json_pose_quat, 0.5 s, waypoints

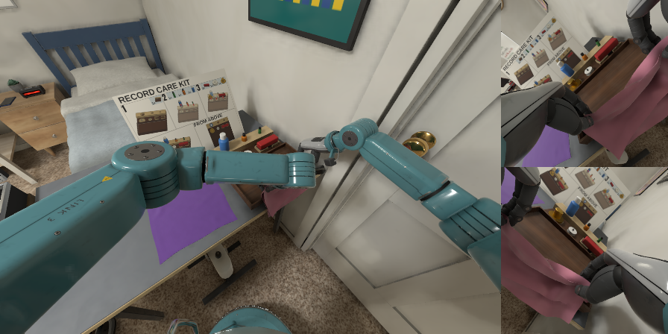R 597 -197 75, 0 0 -100, 81 58 0, 2, tips 16 40 123, 22 57 124, 4 57 124. L 491 -52 75, 0 0 -100, -82 -57 0, 0, tips 16 -42 123, 21 -55 125, 4 -53 124. Base. Head 0 49. Camera 155 0 559, 66 0 -75, 0 -100 0
{"right": {"position": [0.597, -0.197, 0.075], "rotation": [0.001, -0.457, -0.890, -0.001], "gripper": 0.002, "thumb": [0.016, 0.040, 0.123], "index": [0.022, 0.057, 0.124], "middle": [0.004, 0.057, 0.124]}, "left": {"position": [0.491, -0.052, 0.075], "rotation": [0.002, 0.887, -0.461, -0.001], "gripper": 0.000, "thumb": [0.016, -0.042, 0.123], "index": [0.021, -0.055, 0.125], "middle": [0.004, -0.053, 0.124]}, "base": [0.000, 0.000, 0.000], "head": [0.001, 0.848]}

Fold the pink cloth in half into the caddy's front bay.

{"right": {"position": [0.649, -0.160, 0.060], "rotation": [-0.002, -0.457, -0.889, -0.002], "gripper": 0.000, "thumb": [0.017, 0.051, 0.119], "index": [0.021, 0.050, 0.122], "middle": [0.004, 0.055, 0.123]}, "left": {"position": [0.543, -0.014, 0.059], "rotation": [0.003, 0.887, -0.461, 0.000], "thumb": [0.017, -0.053, 0.119], "index": [0.021, -0.045, 0.121], "middle": [0.004, -0.051, 0.123]}}
